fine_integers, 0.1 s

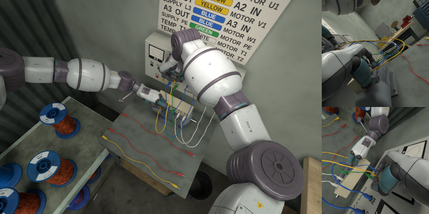R 853 38 295, 26 -41 -88, 4 91 -42, 0, tips 27 45 133, 27 71 135, 9 56 78. L 768 54 138, 23 -56 -80, -3 81 -58, 0, tips 26 -45 133, 30 -70 135, 8 -56 79. Base. Camera 336 -116 879, 49 20 -85, 49 -87 8
85258,3781,29478,-262,28139,-6195,0,2666,4545,13336,2740,7051,13537,878,5554,7835,76804,5383,13809,-1495,27937,-8882,0,2557,-4499,13333,2968,-6964,13546,837,-5595,7863,0,0,0

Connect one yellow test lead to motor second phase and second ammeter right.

85500,3879,29598,-227,28107,-6174,10,2692,5854,12675,3002,5749,12780,882,5521,7919,76961,5461,13820,-1502,27941,-8871,0,2630,-6110,12501,3021,-5630,12762,839,-5599,7856,18,2,1
